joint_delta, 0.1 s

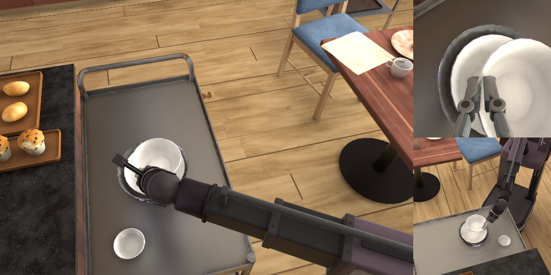R joints -12 112 106 -31 -52 -166, 867 86 1005, 68 -27 -68, 0 -93 37, 3. Torso joints 638. Camera 491 375 1757, 30 -51 -80, -86 -51 0

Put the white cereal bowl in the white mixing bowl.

R509509509498498504497
